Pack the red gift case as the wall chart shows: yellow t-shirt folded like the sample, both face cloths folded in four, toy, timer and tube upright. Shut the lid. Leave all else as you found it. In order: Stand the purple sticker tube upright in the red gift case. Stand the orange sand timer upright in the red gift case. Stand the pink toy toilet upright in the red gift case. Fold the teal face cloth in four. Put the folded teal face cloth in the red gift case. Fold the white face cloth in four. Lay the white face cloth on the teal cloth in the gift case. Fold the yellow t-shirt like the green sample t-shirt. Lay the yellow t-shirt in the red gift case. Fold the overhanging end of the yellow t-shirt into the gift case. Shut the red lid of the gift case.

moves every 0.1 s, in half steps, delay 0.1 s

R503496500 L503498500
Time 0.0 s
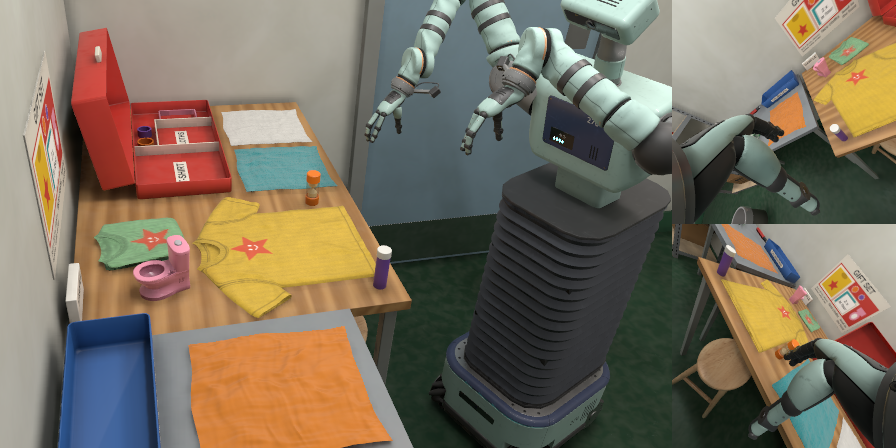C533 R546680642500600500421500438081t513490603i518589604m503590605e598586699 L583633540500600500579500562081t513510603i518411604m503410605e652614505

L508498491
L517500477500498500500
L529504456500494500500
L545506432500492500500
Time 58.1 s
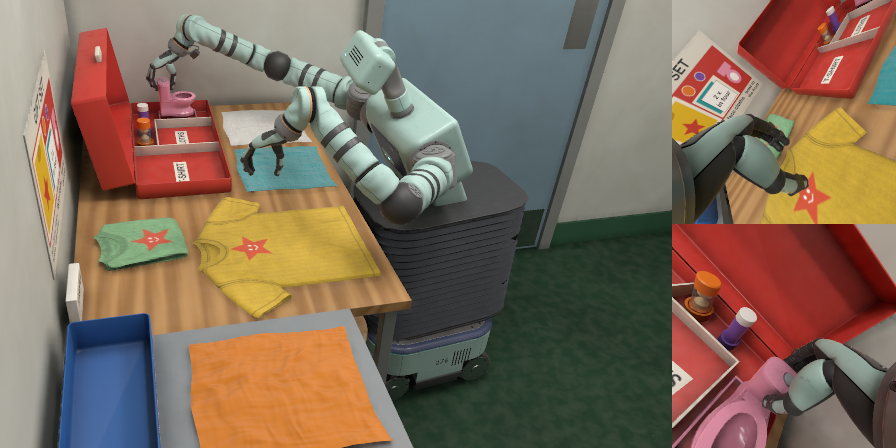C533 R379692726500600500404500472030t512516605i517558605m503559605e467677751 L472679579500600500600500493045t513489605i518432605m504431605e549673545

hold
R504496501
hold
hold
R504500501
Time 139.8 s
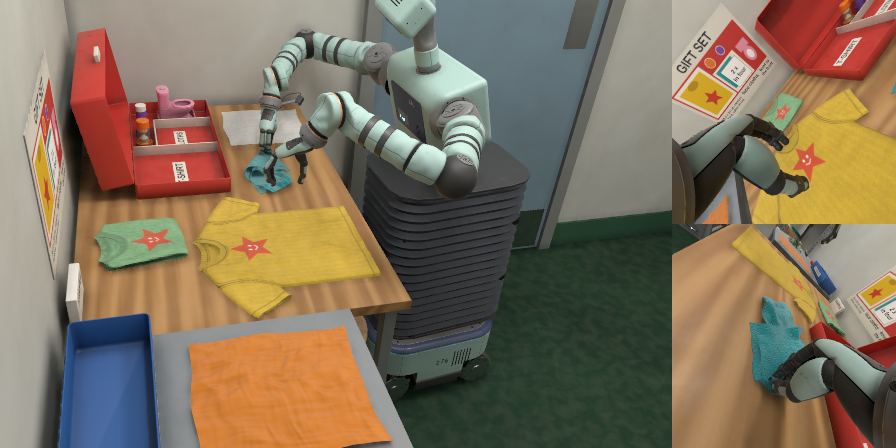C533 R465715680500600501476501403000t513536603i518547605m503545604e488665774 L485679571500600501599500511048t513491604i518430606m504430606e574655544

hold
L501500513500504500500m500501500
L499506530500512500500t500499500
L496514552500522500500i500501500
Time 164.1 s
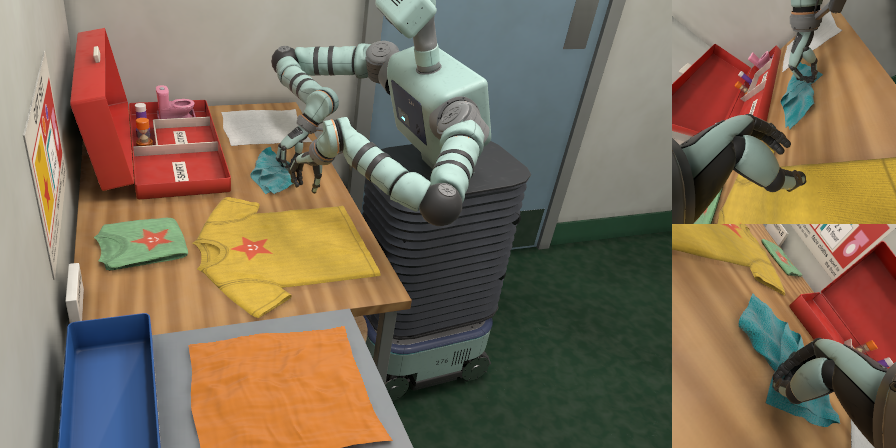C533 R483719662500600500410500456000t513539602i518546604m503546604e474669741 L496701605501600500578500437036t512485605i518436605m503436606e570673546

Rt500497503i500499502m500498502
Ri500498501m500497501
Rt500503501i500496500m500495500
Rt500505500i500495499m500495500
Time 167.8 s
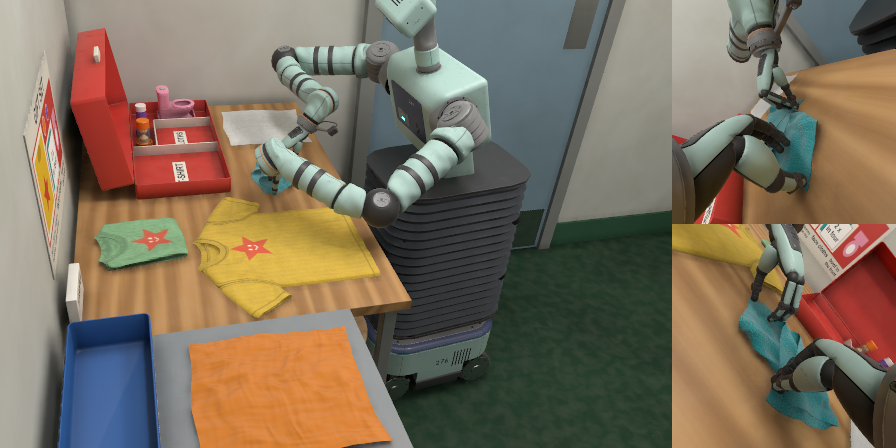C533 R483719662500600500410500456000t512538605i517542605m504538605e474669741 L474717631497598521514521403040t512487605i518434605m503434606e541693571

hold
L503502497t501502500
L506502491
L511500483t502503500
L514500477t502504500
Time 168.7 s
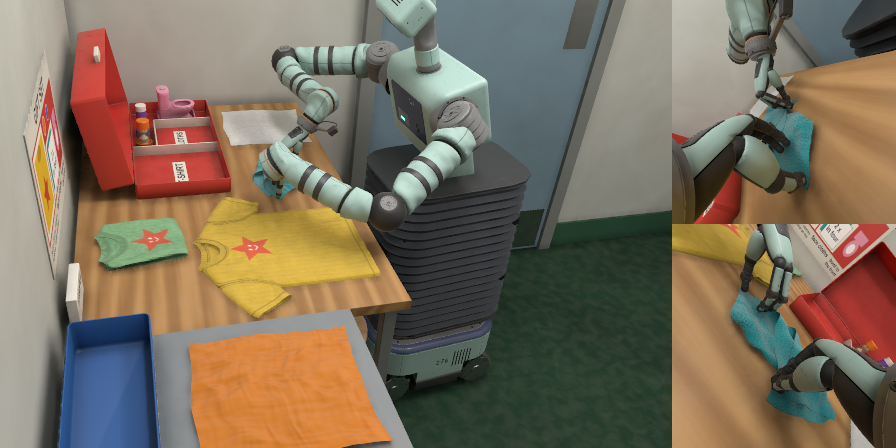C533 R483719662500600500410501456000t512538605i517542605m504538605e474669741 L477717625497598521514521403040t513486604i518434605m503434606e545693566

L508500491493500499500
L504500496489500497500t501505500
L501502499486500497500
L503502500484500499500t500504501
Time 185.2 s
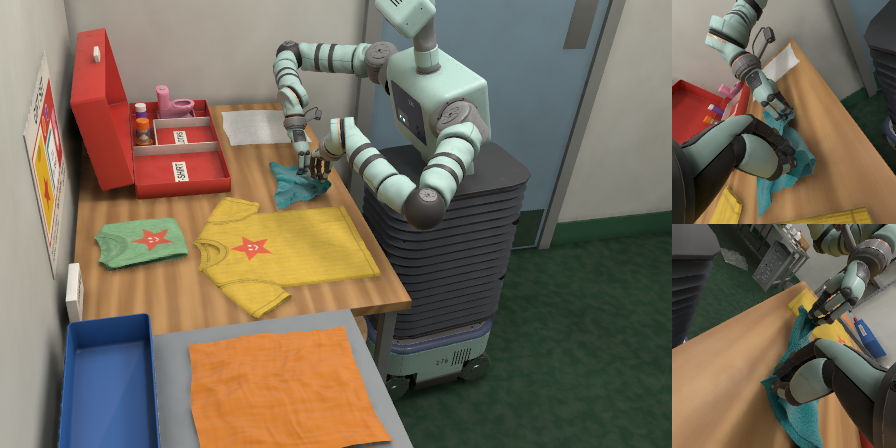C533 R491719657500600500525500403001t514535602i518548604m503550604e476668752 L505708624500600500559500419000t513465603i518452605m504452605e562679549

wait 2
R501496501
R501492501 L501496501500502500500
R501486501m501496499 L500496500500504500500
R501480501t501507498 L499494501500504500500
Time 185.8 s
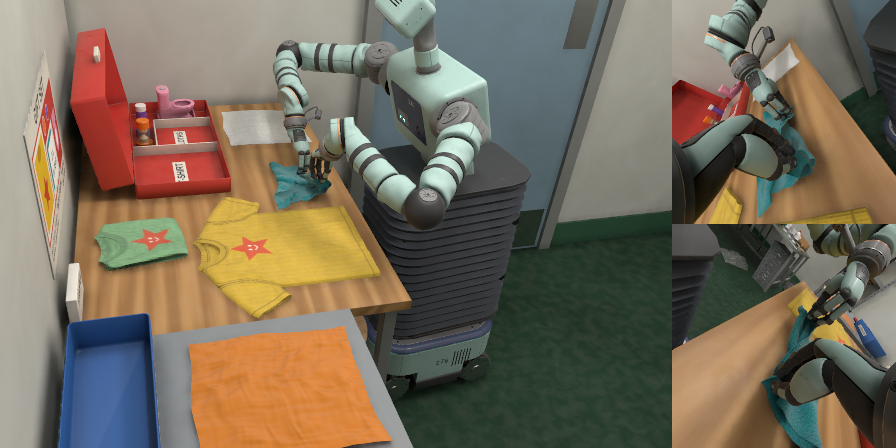C533 R491718657500600500525500403000t513535602i517548604m503549604e476668752 L505708625500600500558500419000t513465603i518452605m504452605e562679550

R501474501 L497492503500504500500
R499470501i500493498 L497492503500506500500
R499468501 L494492503500506500500
R499466501t500507497m500498499 L493490504500506500500
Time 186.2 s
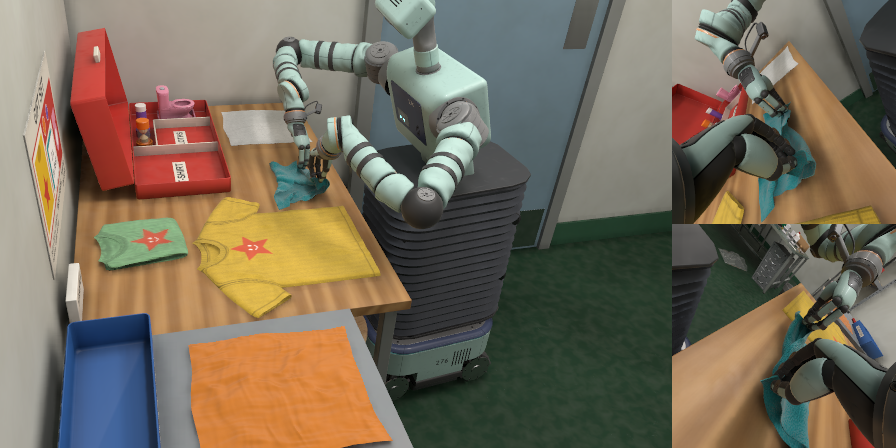C533 R491713657500600500525500403000t514536603i517548605m504547604e476664752 L504707625501600500555500416000t513465603i518452605m504453605e560678550

R497464503t500508497i500492498 L493488504500506500500
R493460504 L490486504500506500500
R489456506501502501500i499492497m500498500 L487478504499506501500
R484452507t501509497 L482468504500506500500
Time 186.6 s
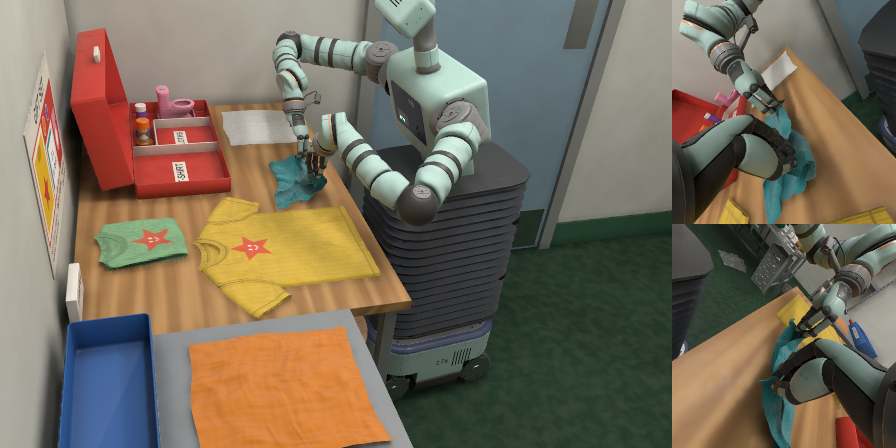C533 R489705658500600500524500403000t513535603i518547605m504546604e476659753 L501704626501600500551500414000t513465603i518452605m504453605e557677551

R479448507500502500500m500498500 L476458504500506500500
R475446509m500498499 L472452506500506500500
R472446509i500492497m500497499 L469446506501506501500e465480519
R470446510500502500500 L467442504500506503500e463478520
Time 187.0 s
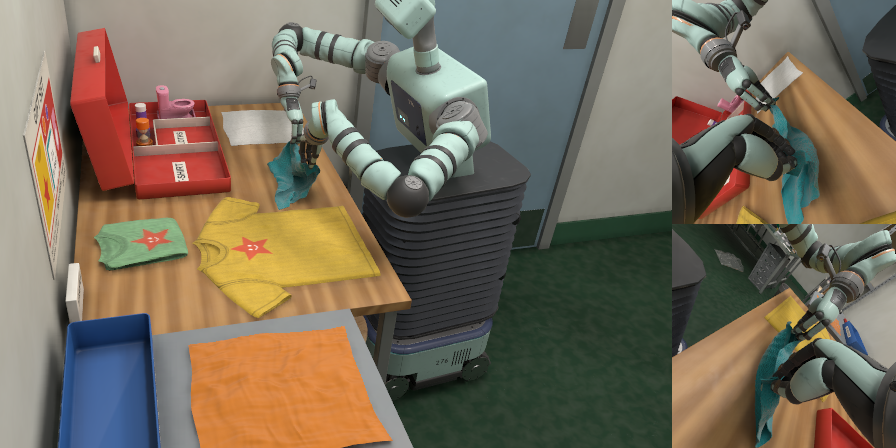C533 R484694660500600500523500403000t513536603i517547605m504546604e477653755 L495695626501600500547500411000t513465603i518452605m504453605e550672554

R469444509 L466440503499506501500
R469446509500502500500i499491497 L465440504500506500500
R469448509t501509496 L465444504500504500500
R470450507500502500500 L467448504500504500500
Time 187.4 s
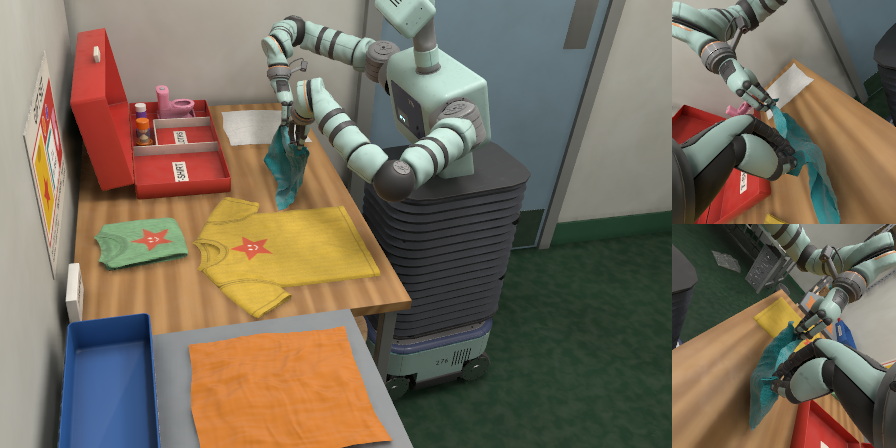C533 R477682662500600500522500402000t513535603i518547605m504545604e478648755 L487682627501600500542500409000t513465603i518452605m504453605e542664559

R470454504t501510496 L467452504501504501500
R469454503 L466454503
R469454503 L466456500499502501500
R467456502 L466456500499502501500
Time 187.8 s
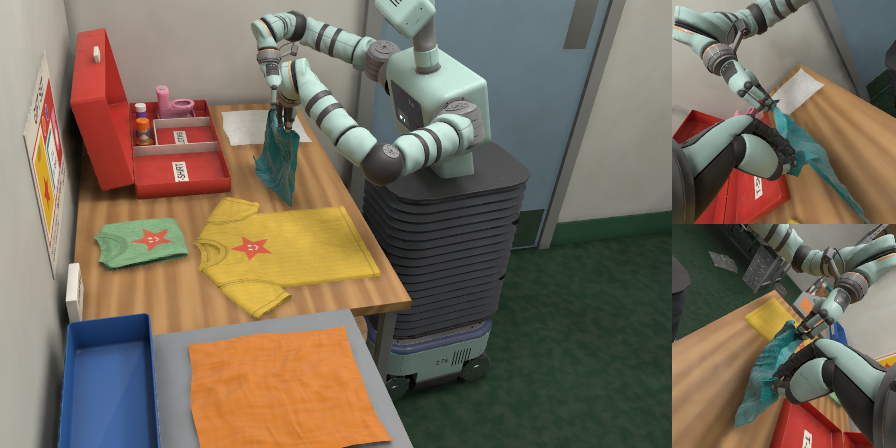C533 R469672663501600500521500402000t513535603i517546605m504544604e478644753 L479672628501600501540500408000t513465603i518452605m504453605e536657564

R465456502500502500500 L465456502499502501500
R465456502 L465456502499502501500
R465458499 L465458502501502501500
R463460497 L465458499501502501500
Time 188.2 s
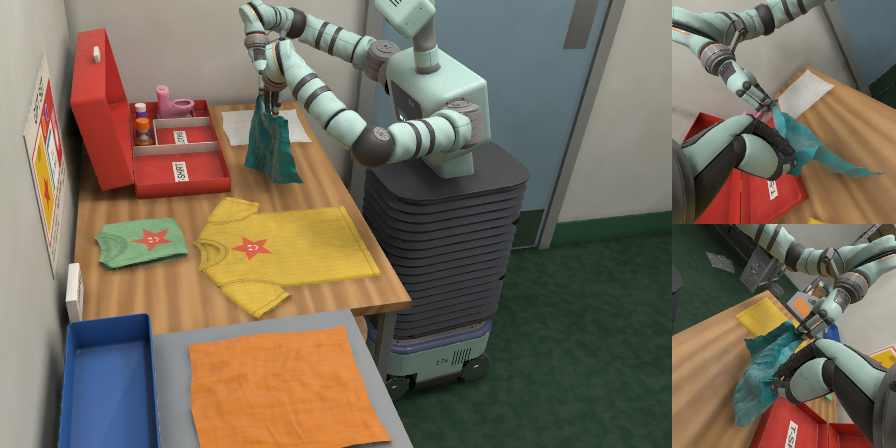C533 R461663663501600500521500402000t513535603i517546605m504544604e477641749 L471663628501600500538500408000t513465603i518452605m504453605e531651571

R463460497500502503500 L465460499499502501500
R465462499 L466462500499502501500
R475472500 L477472500
R486482500 L487482499
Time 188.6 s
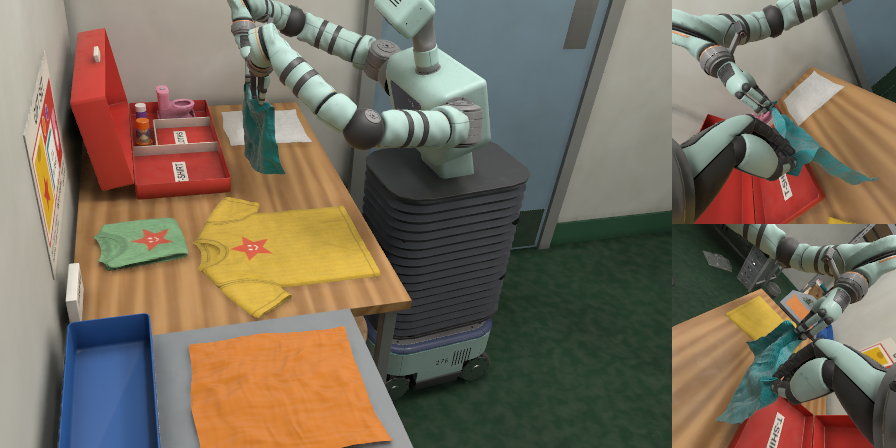C533 R452655663500600500520500402000t513535603i517546605m504544604e477638744 L462655628501600500537500407000t513465603i518452605m504453605e526645579

R496492499 L496488499
hold
R503496500 L503498500
R503496500 L503498500
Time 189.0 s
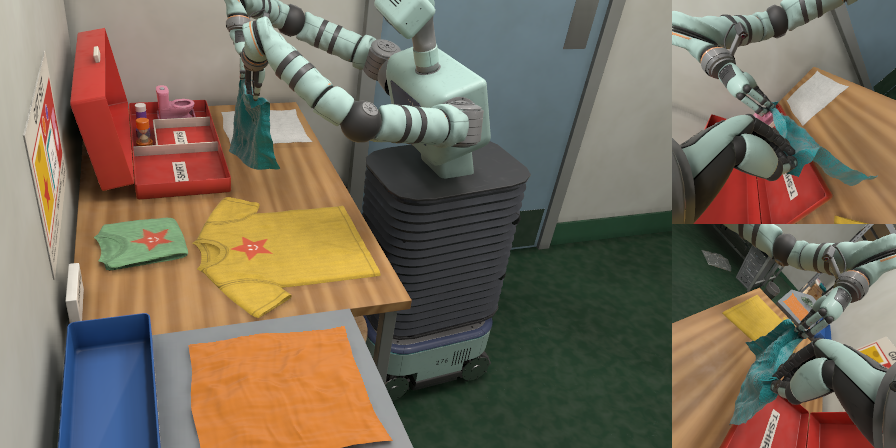C533 R451654662500600500520500402000t513535603i517546605m504544604e477638743 L461654628501600500537500407000t513465603i518452605m504453605e526644580

L503498500500502500500
hold
hold
hold
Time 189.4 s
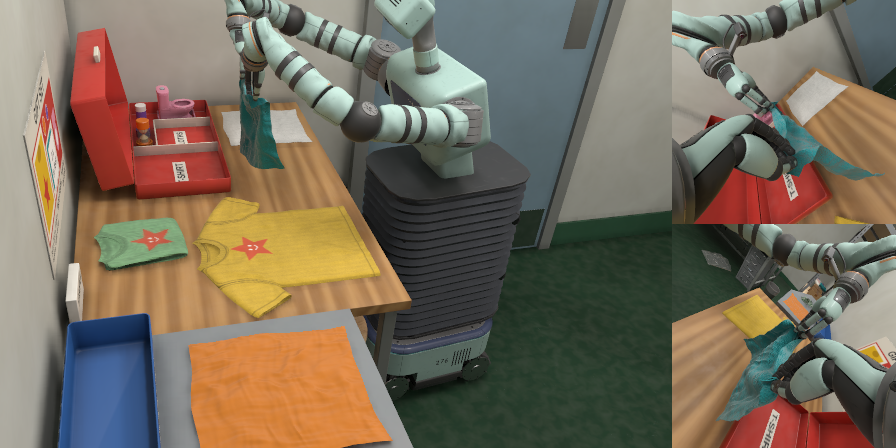C533 R451654662500600500520500402000t513535603i517546605m504544604e477638743 L461654628501600500536500407000t513465603i518452605m504453605e526644580

hold
hold
hold
hold
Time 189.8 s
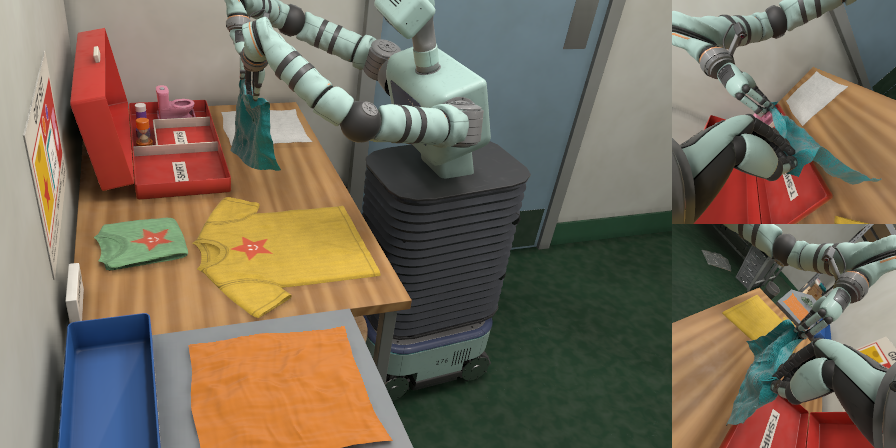C533 R451654662500600500520500402000t513535603i517546605m504544604e477638743 L461654628501600500536500407000t513465603i518452605m504453605e526644580

hold
hold
R511496503 L511496503
R518494507 L518494507
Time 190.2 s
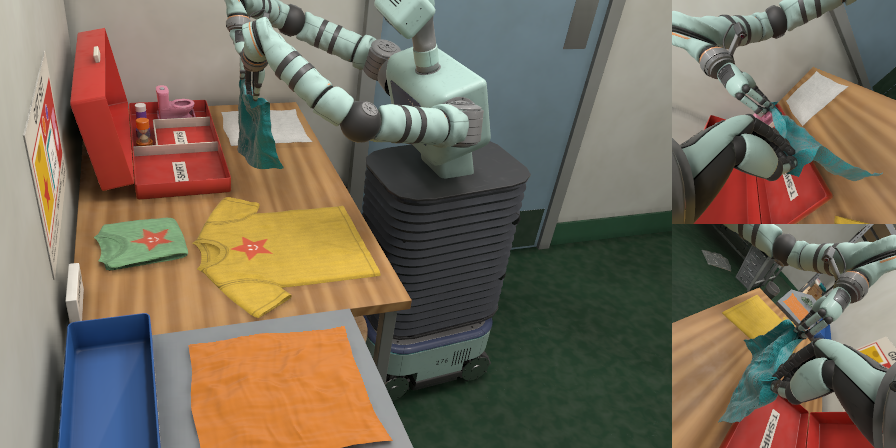C533 R451654663500600500520500402000t513535603i517546605m504544604e477638744 L461654628501600500536500407000t513465603i518452605m504453605e526644580

R533492513 L533492513
R544492518e510490527 L545492517
R550494521 L551494520
R551494520 L551494520
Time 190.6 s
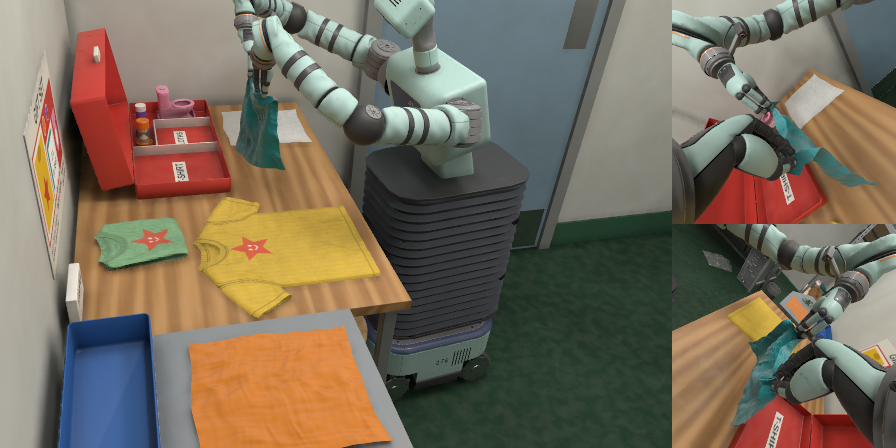C533 R458653666500600500520500402000t513535603i517546605m504544604e479636751 L468653631500600500536500407000t513465603i518452605m504453605e529644575

R552496518 L551494520
R551496520 L551496520
R551496520 L552498518
R552496518 L552496518
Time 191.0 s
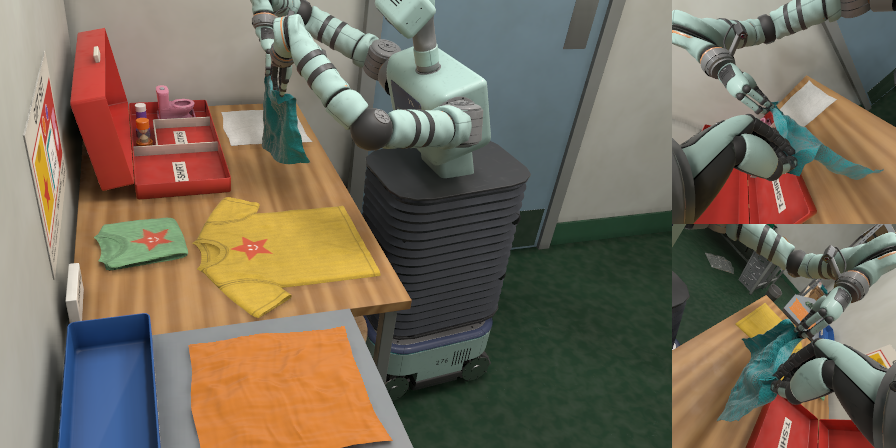C533 R469653670499600500520500402000t513535603i517546605m504544604e483635758 L479653636500600500536500407000t513465603i518452605m504453605e533644570

R554496517 L554496517
R557498517 L557498517
R561500518 L561500518
R565502519 L565502519
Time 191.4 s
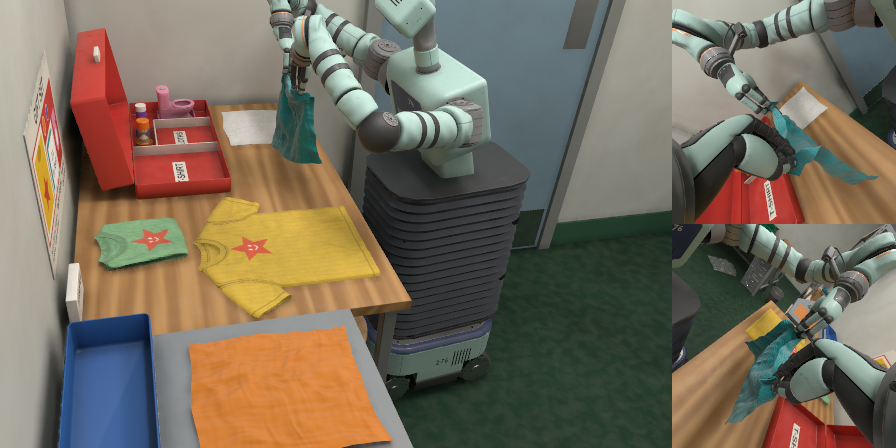C533 R481653674499600500520500402000t513535603i517546605m504544604e487634764 L491653640500600500536500407000t513465603i518452605m504453605e537643566

R564504518 L565504519
R559506517 L561506515
R550508512 L550508512
R537510508 L535512510
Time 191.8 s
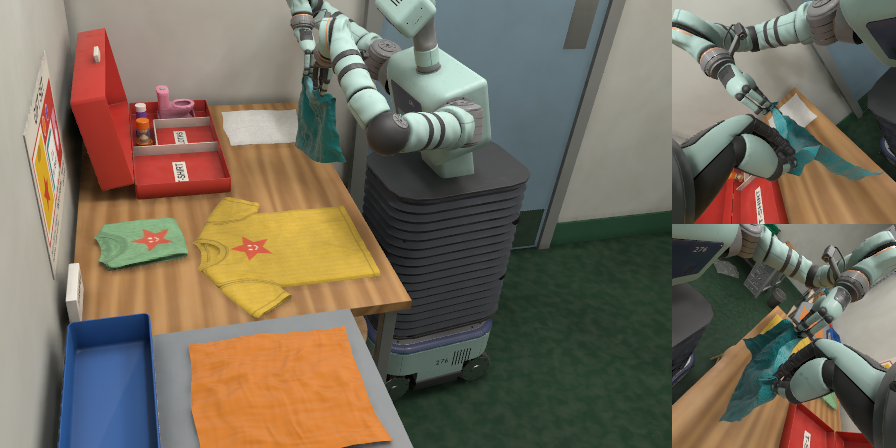C533 R495655678499600500519500402000t513535603i517546605m504544604e491633770 L505655643500600500536500407000t513465603i518452605m504453605e540643563

R518520504 L517520503
R500530500 L501528499
R487540496 L487540496e493544496
R482550493 L480550494
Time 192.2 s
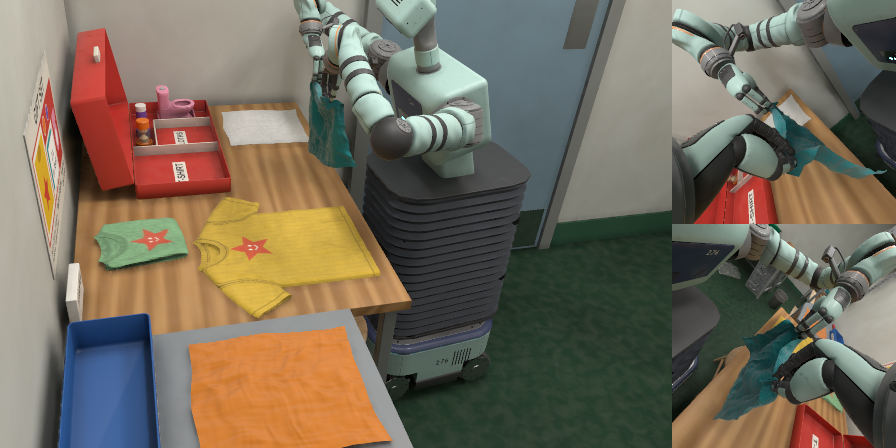C533 R497661678500600500520500402000t513535603i517546605m504544604e491636771 L507660644500600500536500407000t513465603i518452605m504453605e540648561

R477548492e491516497 L479550493
R476540493 L477542492
R476536493 L474538492
R472538492 L472536492
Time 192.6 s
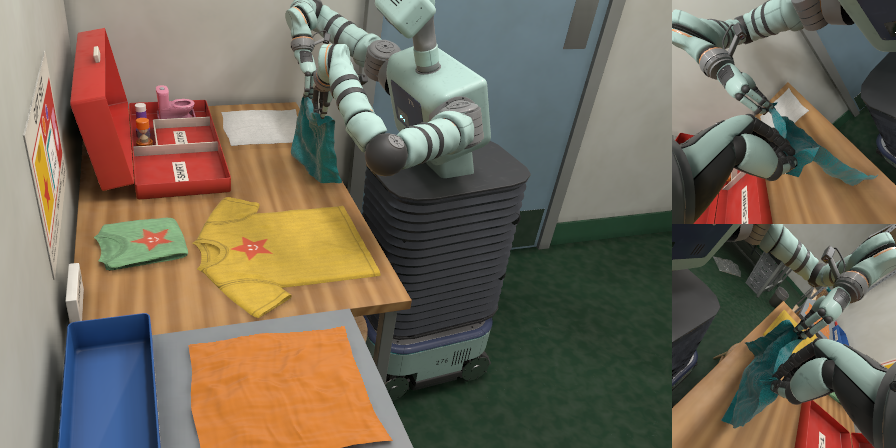C533 R491672677500600500520500402000t513535603i517546605m504544604e489639771 L502671642501600500536500407000t513465603i518452605m504453605e539656561

R467536490 L467536490
R465534487 L465534487
R465534487 L465534487
R465532487 L463532489
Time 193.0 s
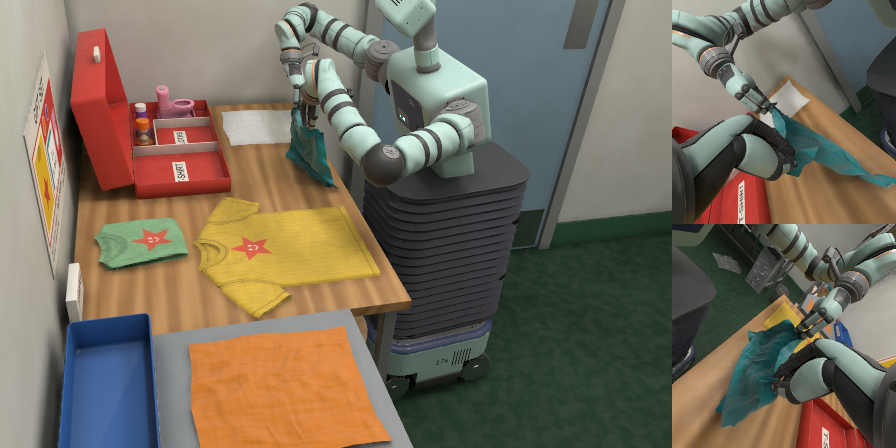C533 R483680674500600500520500402000t513535603i517546605m504544604e486644768 L494680640501600500536500407000t513465603i518452605m504453605e538663563

R463532489 L463532489
R463532489 L463532489
R463532489 L465532487
R462532487 L465532487
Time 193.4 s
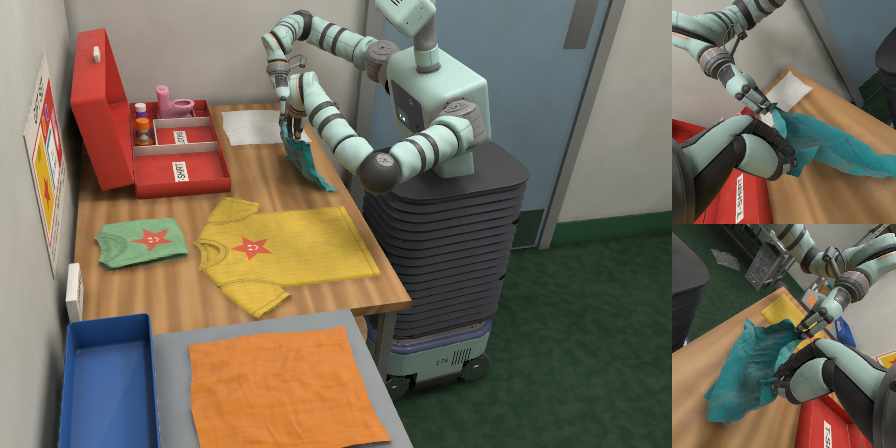C533 R475688672500600500520500402000t513535603i517546605m504544604e483650765 L485688638501600500536500407000t513465603i518452605m504453605e537669565

R465532487 L465532487
R466532489 L465534490
R465532490 L466534489
R466532489 L466532489
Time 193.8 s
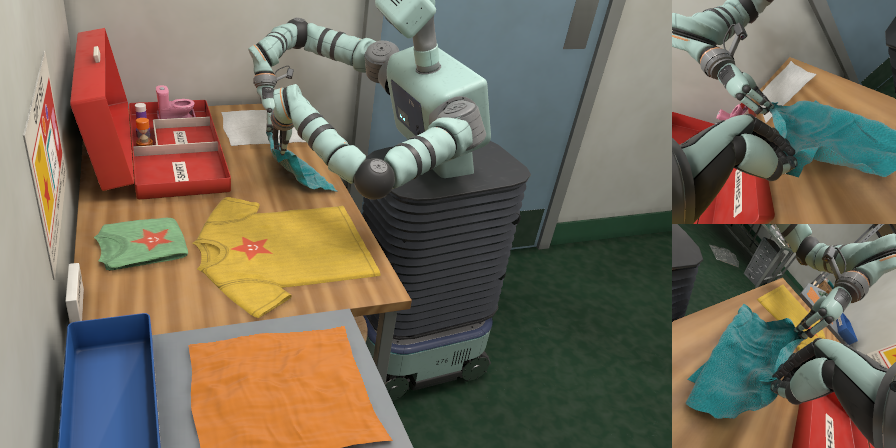C533 R466696669500600500520500402000t513535603i517546605m504544604e480655761 L476696635501600500536500407000t513465603i518452605m504453605e535674568

R466532489 L466532489
R466532489 L466532489
R466534489 L466532489
R465532487 L463532489
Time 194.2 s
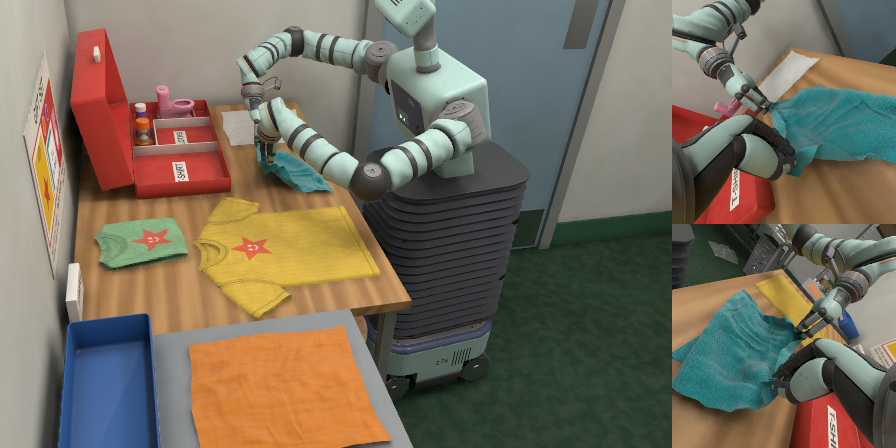C533 R458704667500600500520500402000t513535603i517546605m504544604e478661756 L468704633501600500536500407000t513465603i518452605m504453605e532678572

R463530489 L463532489
R465530490 L466530489
R466530489 L466530489
R469528489 L469528489
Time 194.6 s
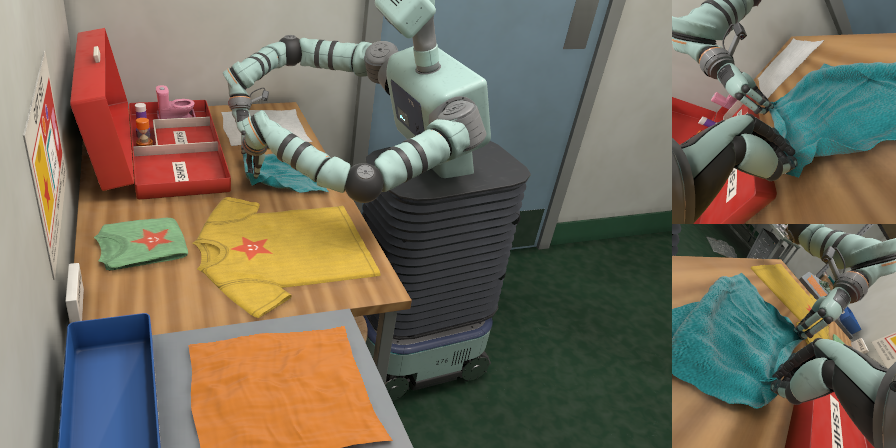C533 R449712665501600500520500402000t513535603i517546605m504544604e476666750 L459712630501600500536500407000t513465603i518452605m504453605e529681578

R479520493 L479518493
R487510496 L487510496
hold
R501498499
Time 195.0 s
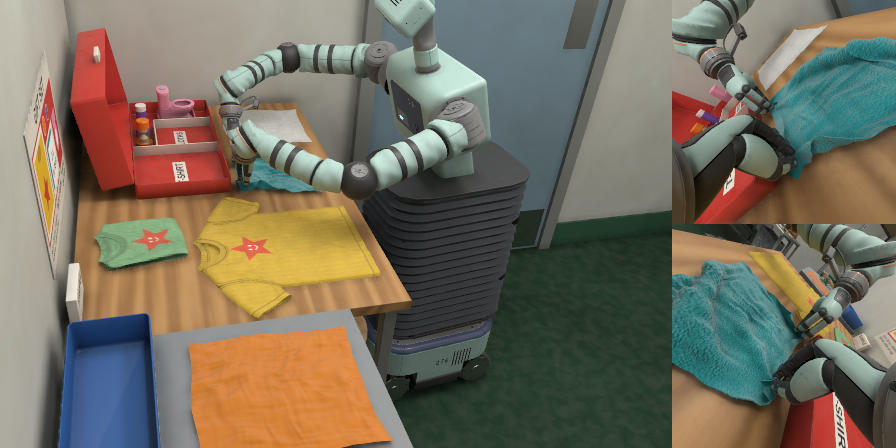C533 R444717663500600500520500402000t513535603i517546605m504544604e475668747 L454717629501600500536500407000t513465603i518452605m504453605e528681581

L503496500
hold
R503496500
R503490500e497492494 L503490500
R506482500 L506482500
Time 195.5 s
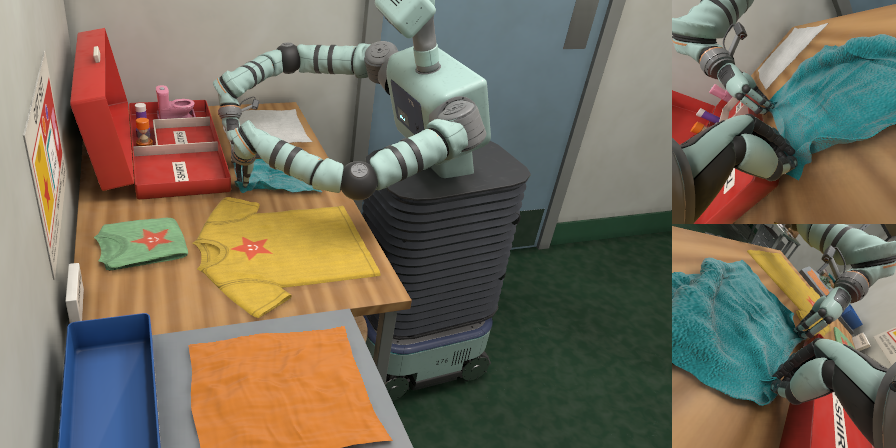C533 R444717663500600500520500402000t513535603i517546605m504544604e475668747 L454716629501600500536500407000t513465603i518452605m504453605e528681581

R507470501 L508470500
R509460503 L510460501
R513456504 L513456504
R514454503 L516454504
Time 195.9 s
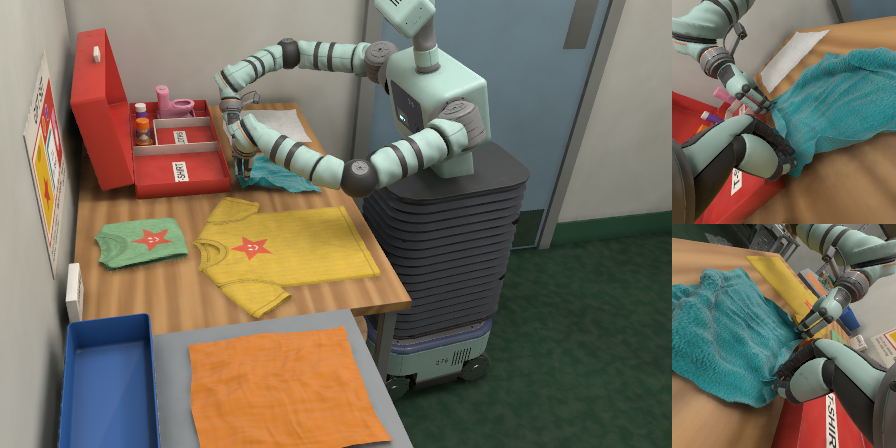C533 R445710663500600500520500402000t513535603i517546605m504544604e475663749 L455710629500600500536500407000t513465603i518452605m504453605e528678579

R514454503 L516454501
R517456503 L517456503
R518456504 L517456506
R520456506 L518458504
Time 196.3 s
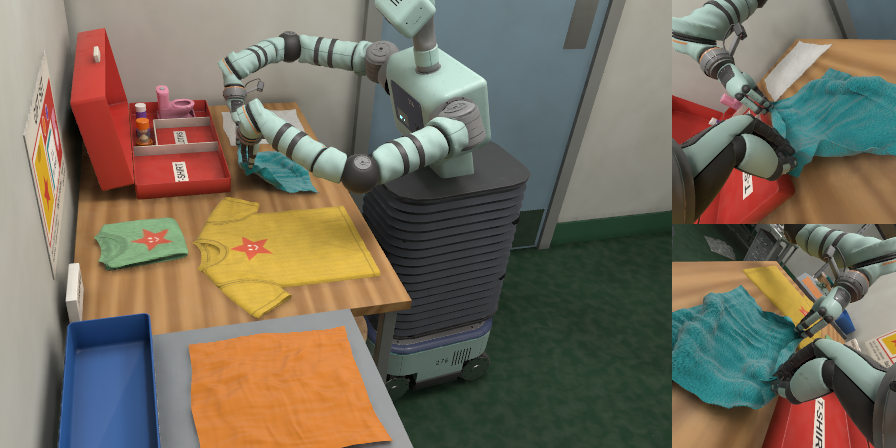C533 R448701664500600500520500402000t513535603i517546605m504544604e476659751 L458700630500600500536500407000t513465603i518452605m504453605e528673576

R520458506 L523460506
R523460506 L524458507
R527460507 L524460507
R527460507 L527460507
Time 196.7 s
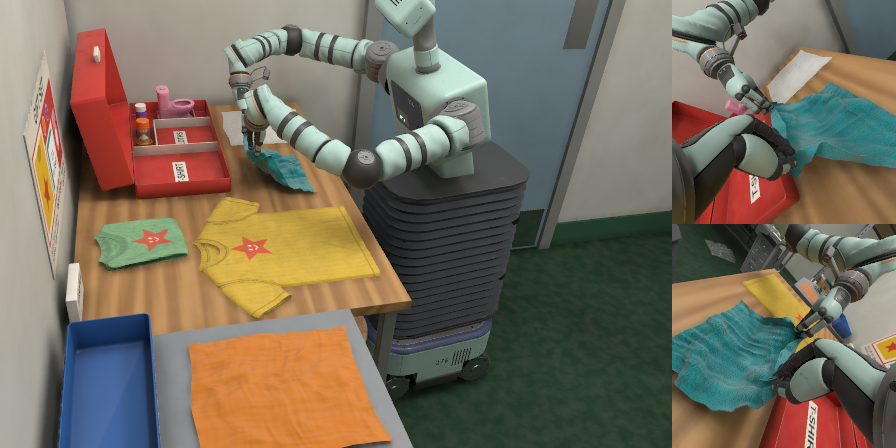C533 R453692666500600500520500402000t513535603i517546605m504544604e477654754 L463692631500600500536500407000t513465603i518452605m504453605e529669574

R527460507 L528460506
R527460507 L527462507
R527460507 L525462506
R525460506 L525458506
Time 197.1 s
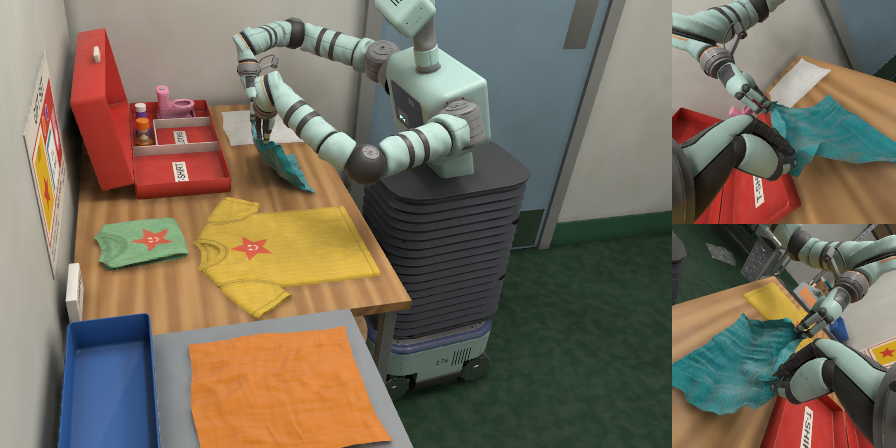C533 R458684667500600500520500402000t513535603i517546605m504544604e479650757 L468684633500600500536500407000t513465603i518452605m504453605e530664571

R524460504 L524458507
R524460507 L524460507
R521460507e506476503 L523460506
R520462506 L521462504
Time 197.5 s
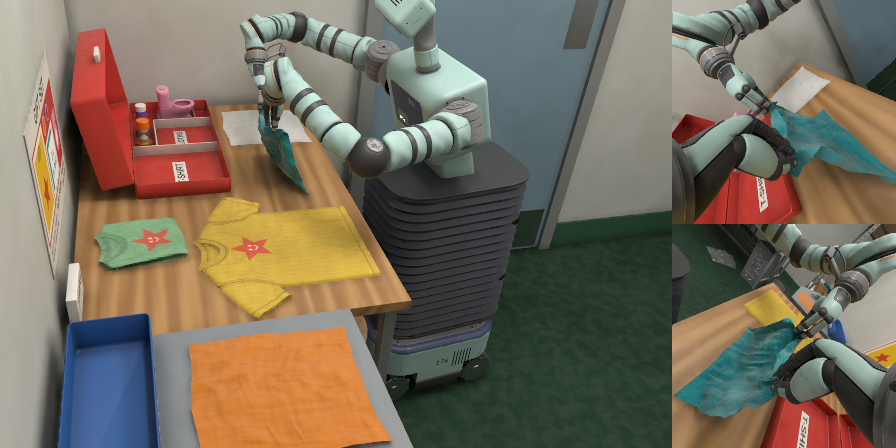C533 R463676669500600500520500402000t513535603i517546605m504544604e480645758 L473675634500600500536500407000t513465603i518452605m504453605e531659570

R516470504 L516470504
R510480501 L510482501
R506490500 L506490500
hold
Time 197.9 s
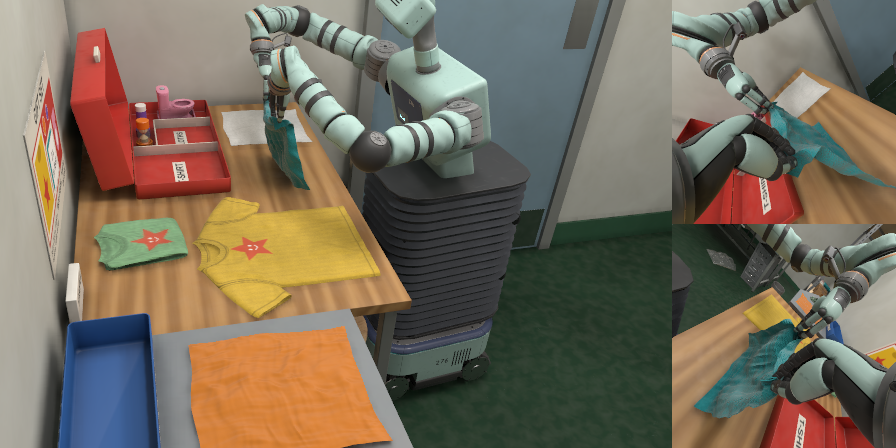C533 R466670669500600500520500402000t513535603i517546605m504544604e481642759 L476670635501600500536500407000t513465603i518452605m504453605e532656569

hold
hold
hold
hold
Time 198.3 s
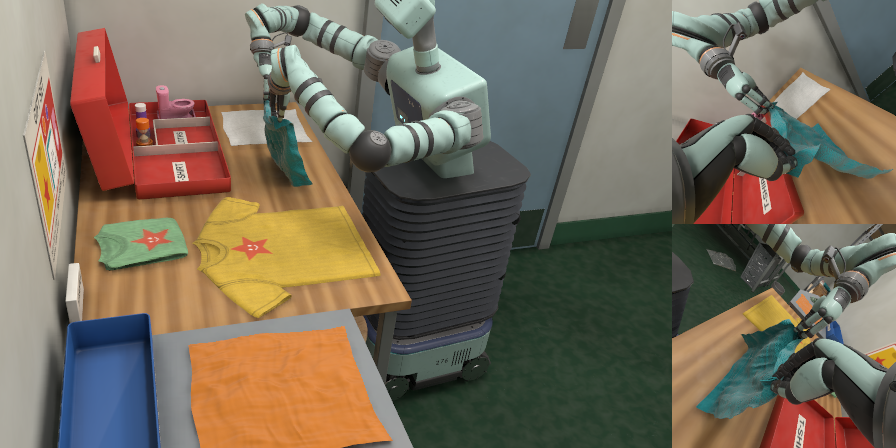C533 R466670669500600500520500402000t513535603i517546605m504544604e481642759 L476670635501600500536500407000t513465603i518452605m504453605e532656569

hold
hold
L504496499
hold
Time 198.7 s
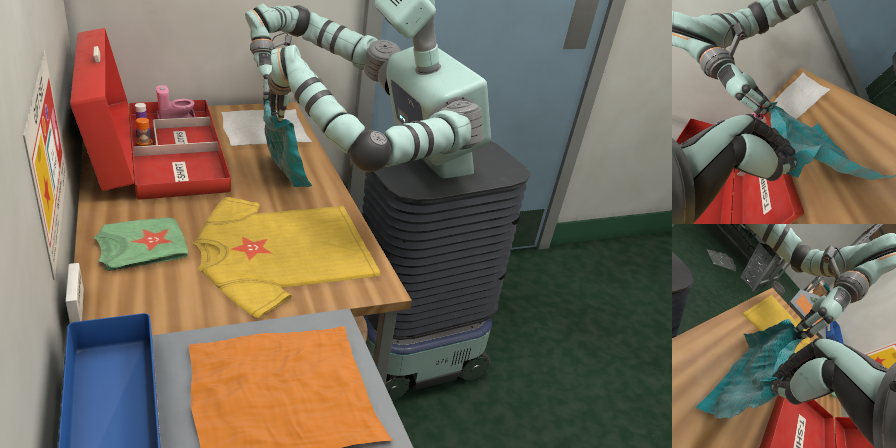C533 R466670669500600500520500402000t513535603i517546605m504544604e481642759 L476670635501600500536500407000t513465603i518452605m504453605e532656569

hold
L503498500
hold
hold
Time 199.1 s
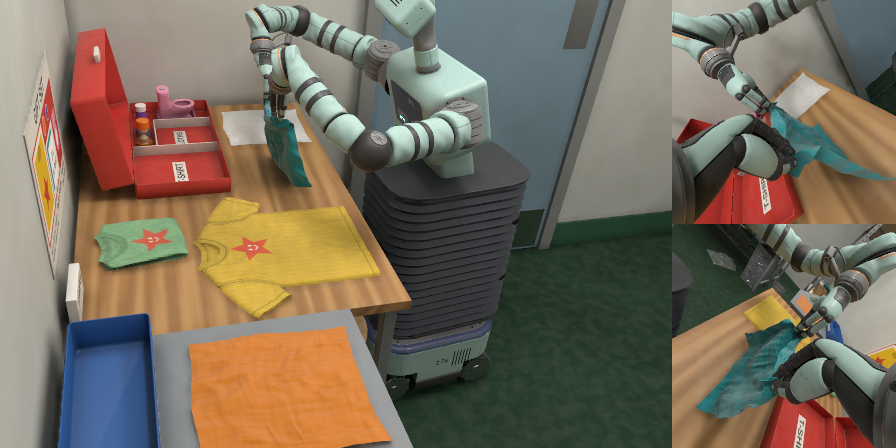C533 R466670669500600500520500402000t513535603i517546605m504544604e481642759 L476670635501600500536500407000t513465603i518452605m504453605e532656569

hold
hold
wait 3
R499498499 L499500499
R493502499 L494506497
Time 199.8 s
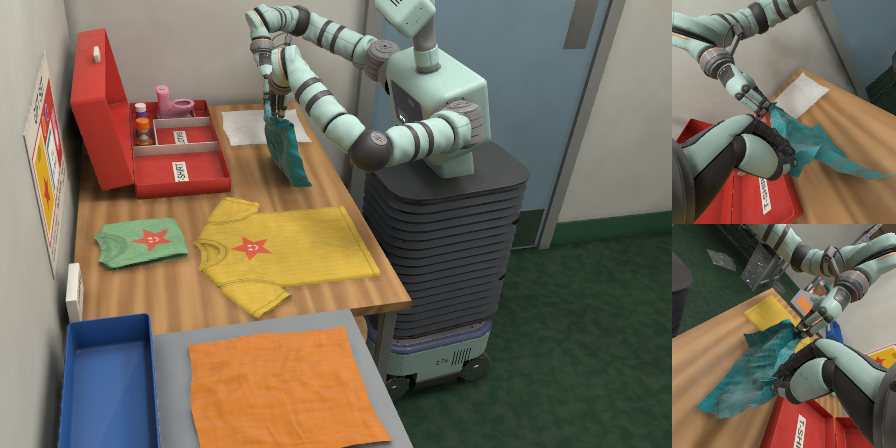C533 R465671669500600500520500402000t513535603i517546605m504544604e481642759 L476670635501600500536500407000t513465603i518452605m504453605e532656569

R486508497 L489514497
R479512496 L483518497
R476514496 L479522496
R476516496 L479524496
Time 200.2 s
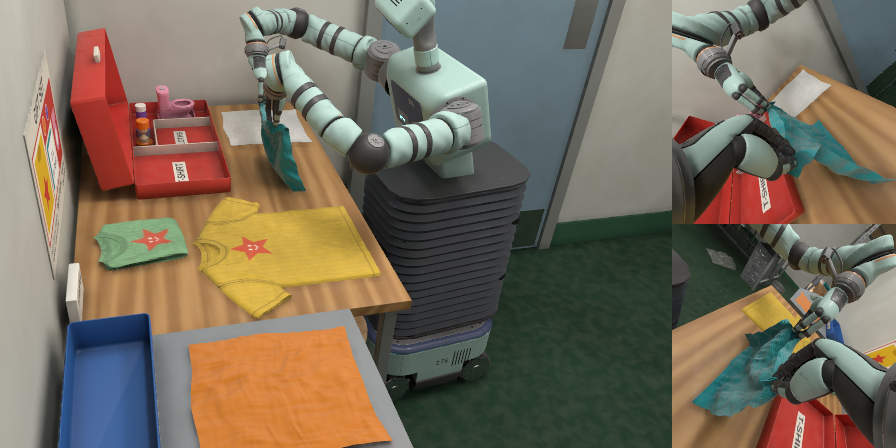C533 R461674669500600500520500402000t513535603i517546605m504544604e480644757 L472675634501600500536500407000t513465603i518452605m504453605e530659571

R477516494 L479524496
R477516494 L477522494
R477516494 L479522493
R479518493 L479524493
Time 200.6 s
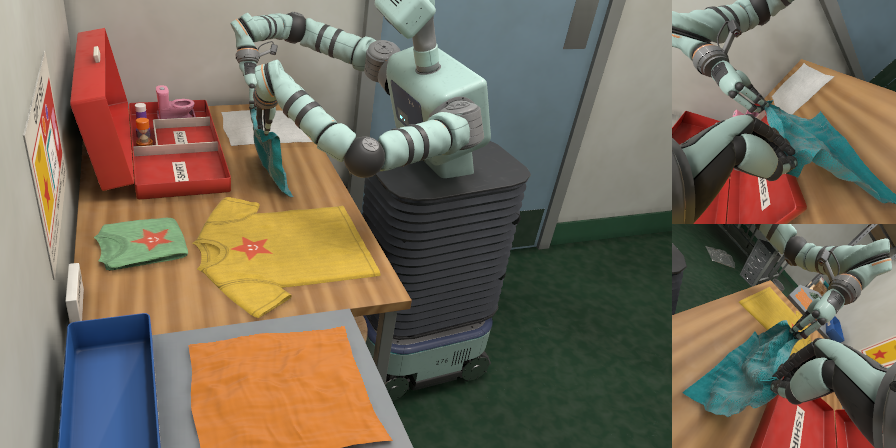C533 R455678667500600500520500402000t513535603i517546605m504544604e478647754 L466681633501600500536500407000t513465603i518452605m504453605e529662573

R479518493 L477524494
R479518493 L477522494
R479518493 L479522493
R479518493 L479522493
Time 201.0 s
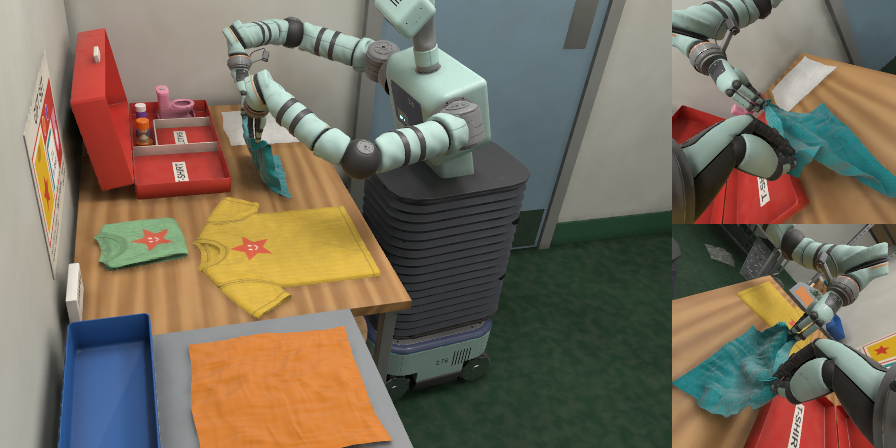C533 R449683666500600500520500402000t513535603i517546605m504544604e477650751 L460687632501600500536500407000t513465603i518452605m504453605e527665576

R480518494 L479522493
R480520494 L479522493
R482520493 L479520493
R483518494 L480518492
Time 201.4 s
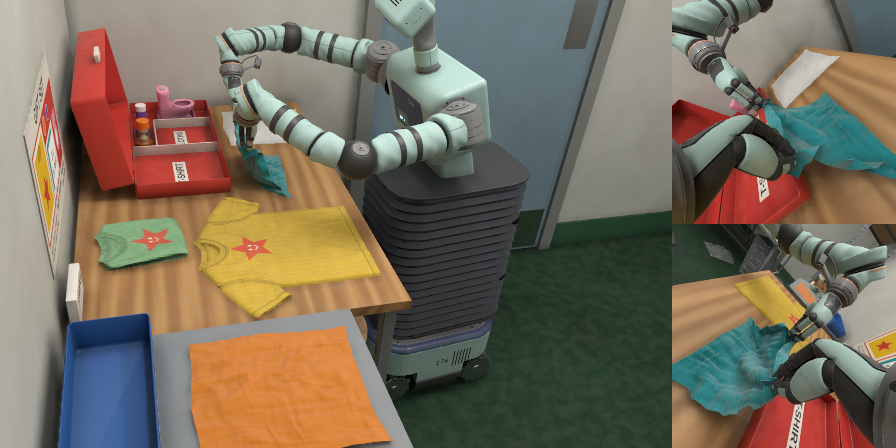C533 R444688665500600500520500402000t513535603i517546605m504544604e475654748 L455692630501600500536500407000t513465603i518452605m504453605e525668580

R489512494 L487512493
R496506496 L493506496
R499502499
L503498500
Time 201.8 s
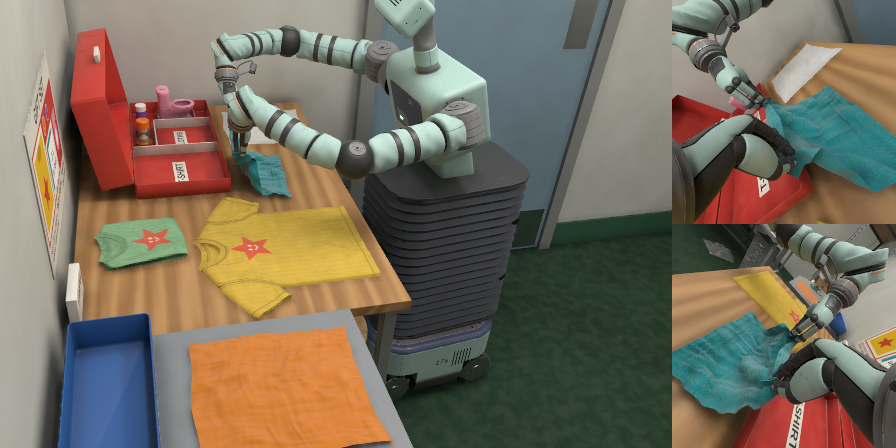C533 R442690664500600500520500402000t513535603i517546605m504544604e475655747 L452695629501600500536500407000t513465603i518452605m504453605e524668581

hold
R504496499
hold
hold
hold
R504496499
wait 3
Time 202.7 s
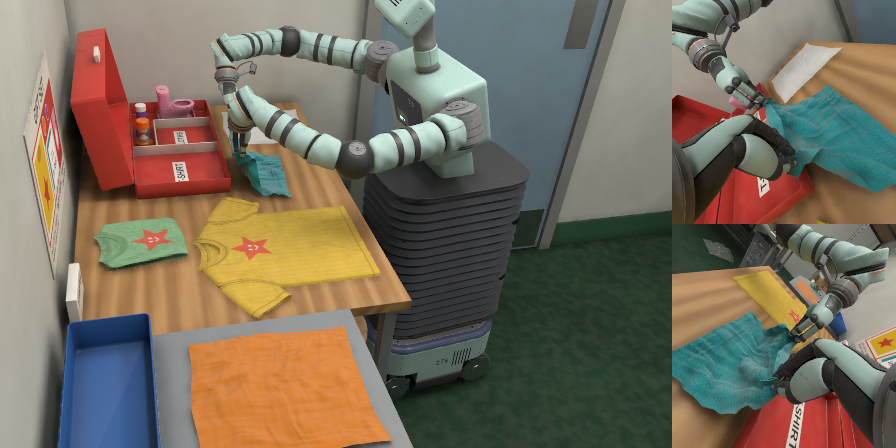C533 R442690664500600500520500402000t513535603i517546605m504544604e475655747 L452695629501600500536500407000t513465603i518452605m504453605e524669582

R507498501 L507496501
R513500504 L514496503
R520502506 L523498506
R527504507 L527500507
R530506507 L530502507
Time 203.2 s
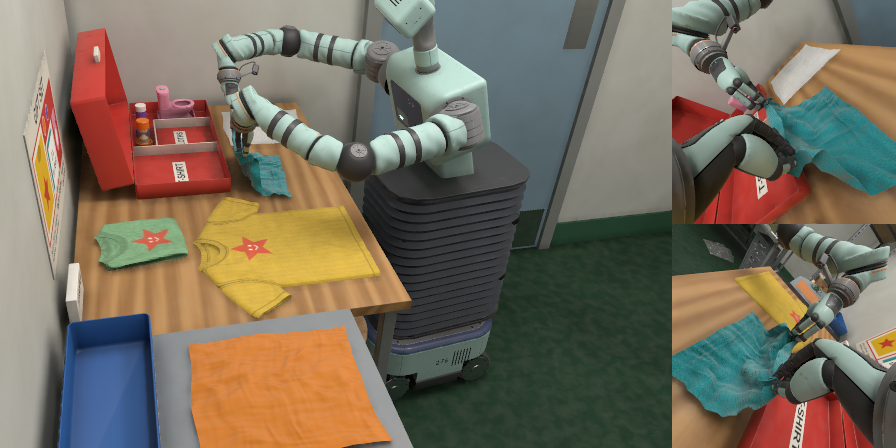C533 R445691665500600500520500402000t513535603i517546605m504544604e476655750 L455695630500600500536500407000t513465603i518452605m504453605e526670579

R530508507 L531506508
R528512508 L531508508
R530514507 L530510507
R530514507e504500513 L528514506
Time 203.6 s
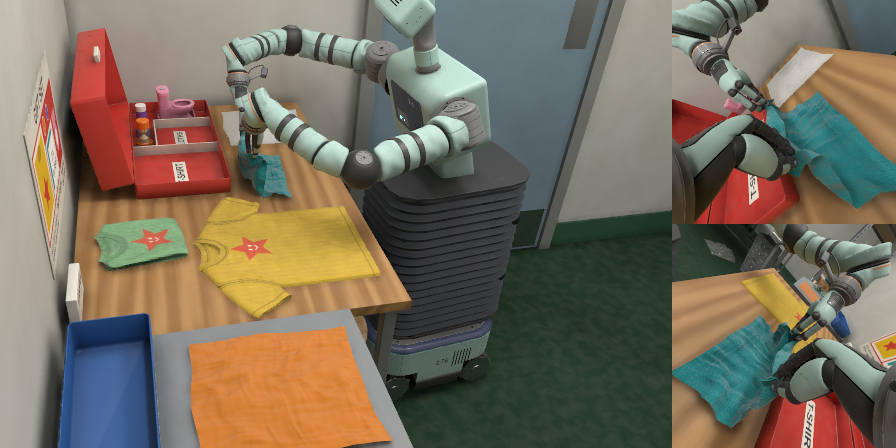C533 R451694666500600500520500402000t513535603i517546605m504544604e477656754 L462697632500600500536500407000t513465603i518452605m504453605e529673575

R528514508 L527516507
R527516507 L527518507
R527516507 L527518507
R527516507 L525518506
